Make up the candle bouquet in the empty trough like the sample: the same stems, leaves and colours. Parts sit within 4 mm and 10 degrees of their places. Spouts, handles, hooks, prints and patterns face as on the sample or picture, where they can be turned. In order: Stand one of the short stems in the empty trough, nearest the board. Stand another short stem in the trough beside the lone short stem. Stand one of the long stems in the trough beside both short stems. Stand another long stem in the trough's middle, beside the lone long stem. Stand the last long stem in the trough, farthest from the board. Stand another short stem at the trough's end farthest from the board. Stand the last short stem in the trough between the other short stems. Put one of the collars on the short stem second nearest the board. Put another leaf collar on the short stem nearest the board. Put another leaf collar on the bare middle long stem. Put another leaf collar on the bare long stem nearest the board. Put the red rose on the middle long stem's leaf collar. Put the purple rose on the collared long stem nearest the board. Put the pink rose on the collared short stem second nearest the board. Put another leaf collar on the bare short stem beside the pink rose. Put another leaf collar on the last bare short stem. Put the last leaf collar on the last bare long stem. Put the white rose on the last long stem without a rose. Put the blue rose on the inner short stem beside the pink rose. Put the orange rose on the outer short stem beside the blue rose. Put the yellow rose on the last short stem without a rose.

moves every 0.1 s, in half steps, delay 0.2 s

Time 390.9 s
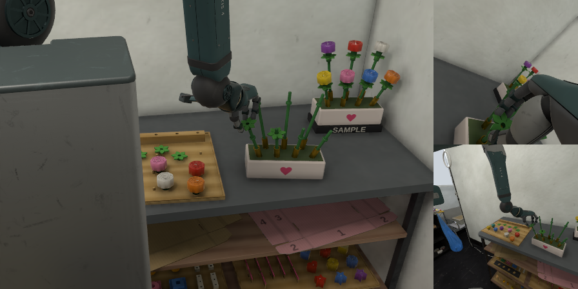C531 R522627483519593531551464578026t515522624i524558626m507568625e489502426

R503508504
R503512504
R502512502
R504512501
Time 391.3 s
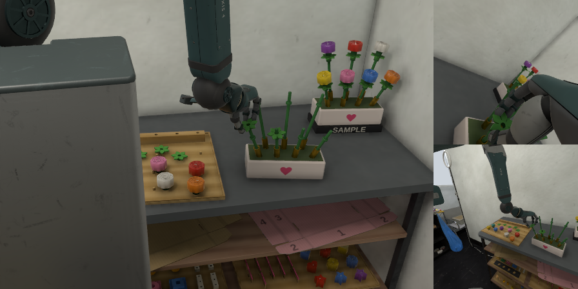C531 R522628484519593531551464578026t515522624i524558626m507568625e490504426

R505512503500502502500
R507516505506508509500
R511520504513514514500
R511518502517516517500
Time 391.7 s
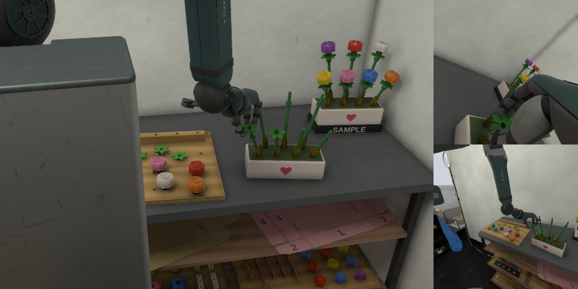C531 R523631484517593532554464576026t515522624i524558626m507568625e490506427

R508514501517516517500
R506508499512510510500
hold
hold
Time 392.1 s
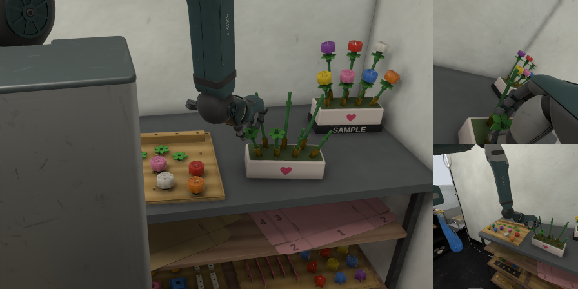C531 R524634485511591540565463566026t515522624i524558626m507568625e492511427

hold
hold
Rt501503500i500498499
R500502502t500501500i500499500m500499500
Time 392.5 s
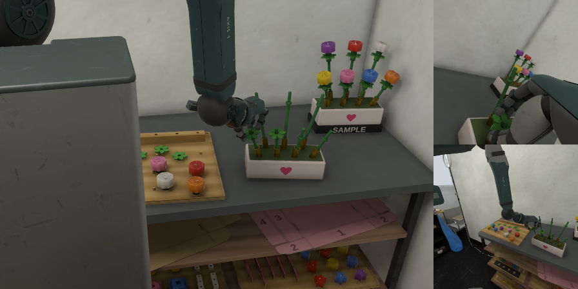C531 R525634485511591541565462566026t515522624i524558626m507568625e492512427

Rt500499500i500501500m500501500
R500500500t500497500i500504500m500504500
Rt500495500i500505500m500506500
R500496498t500494500i499517499m500507500
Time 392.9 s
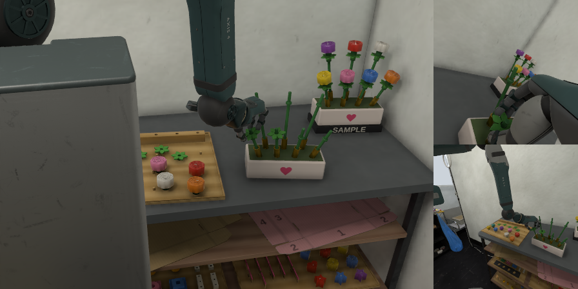C531 R525634485511591540565462566030t515520624i524560626m507570625e492512427

R493482495t500499500i499514499m500503500
R486466492t501502500i500509499
R477462494498496500500i500502500m500499500
R465470498496494501500t500501500i500501500m500501500
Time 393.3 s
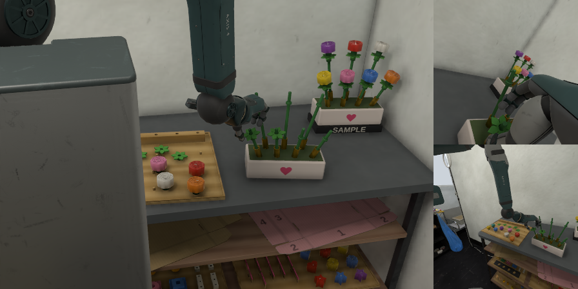C531 R523631484511591541565462566043t515517624i524575625m507575625e492508426

R439490509494488503500
R414510520491484506500
R401524526489480506500
R398530529487478504500
